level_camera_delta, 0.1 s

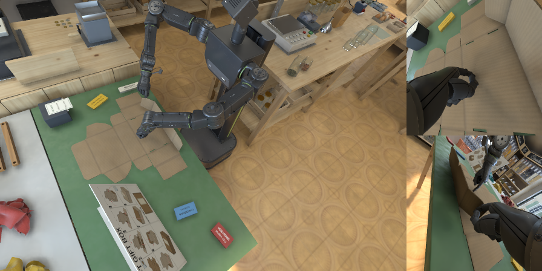R -191 993 871, -5 99 -14, -11 -15 -98, 0, tips 28 66 79, 24 91 103, 4 34 53, -8 32 49, -18 31 46. L -137 1008 591, 30 94 -16, 83 -34 -43, 0, tips 28 -65 80, 24 -91 103, 4 -34 54, -8 -31 49, -19 -32 46. Base. Camera 1036, 14 84 53, 99 -16 0

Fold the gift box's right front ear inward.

R488488466513484496500i500503499m500500500r500500500l500500500 L504512499497500495500t500500500i502498499m500500500r500500500l501500501 B500500500
